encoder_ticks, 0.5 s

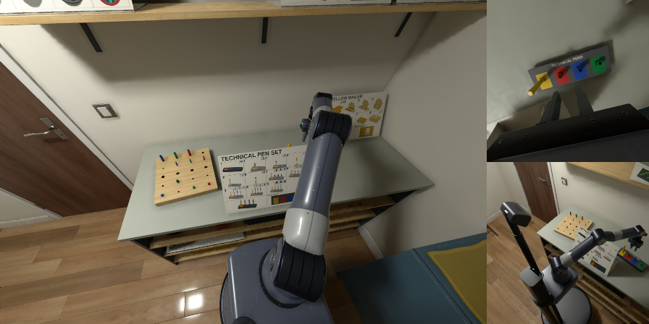R joints 29 65 34 0 80 -23, 627 -318 1004, 1 -1 -100, -11 -99 1, 30. Torso joints 576. Base. Head -9 49. Camera 18 139 1598, 64 -11 -76, -16 -99 0
2379,2790,2434,2043,2959,1790,30,576,0,0,2048,1941,2609

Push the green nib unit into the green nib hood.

2272,2654,2676,2046,2841,1883,30,576,0,0,2048,1941,2609
